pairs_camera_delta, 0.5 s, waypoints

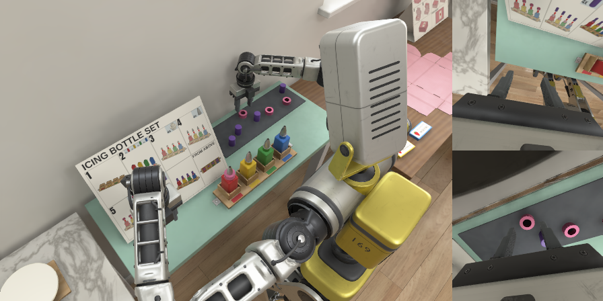R 71 -181 1262, 0 61 79, 83 -44 34, 50. L -163 190 806, -1 61 79, 74 -52 41, 57. Base. Camera 947, 0 -61 -79

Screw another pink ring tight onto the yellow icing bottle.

R: position x=-1 y=+24 z=+30 rotation rx=+0.0 ry=+0.0 rz=+0.0 | L: rotation rx=-0.2 ry=+0.5 rz=+0.4 | base forward=+0 left=+0 turn_left=+0.0
